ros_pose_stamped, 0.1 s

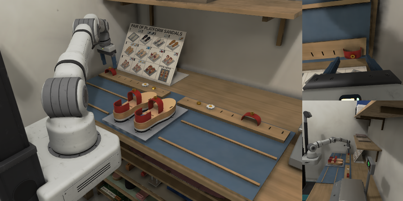R 671 480 844, 12 0 -99, 4 100 0, 81. Base. Camera -320 -633 1390, 68 56 -48, 62 -78 -3
pose: {position: {x: 0.6712, y: 0.4802, z: 0.8435}, orientation: {x: 0.022, y: 0.998, z: 0.000, w: 0.062}}
gripper: {position: 0.0810}
base: {forward: 0.0000, left: 0.0000, turn_left: 0.000}

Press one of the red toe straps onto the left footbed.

pose: {position: {x: 0.6710, y: 0.4799, z: 0.8253}, orientation: {x: 0.022, y: 0.998, z: 0.000, w: 0.062}}
